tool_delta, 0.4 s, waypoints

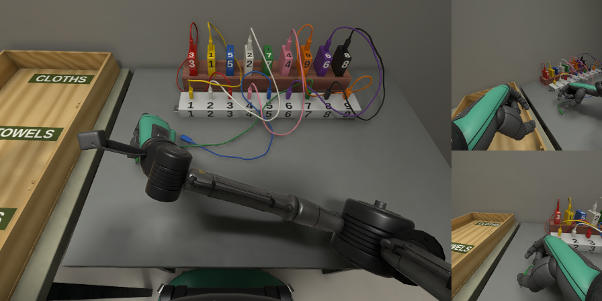R -203 391 281, -64 75 19, 12 -15 98, 20, tips 14 22 125, 15 72 126, 7 43 74, -10 40 66, -21 39 59. L -398 268 202, 55 82 16, -11 26 -96, 13, tips 15 -28 124, 15 -67 125, 6 -44 74, -10 -40 66, -21 -39 59. Base. Head 0 48. Camera 461, 0 83 55, 100 0 0

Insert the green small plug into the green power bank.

R499501502510501490492t501506500i500495500m500500500r500500499l500500500 L500500500500500500499t500500500i500500500m500500500r500500499l500500499 B500500500 E499499
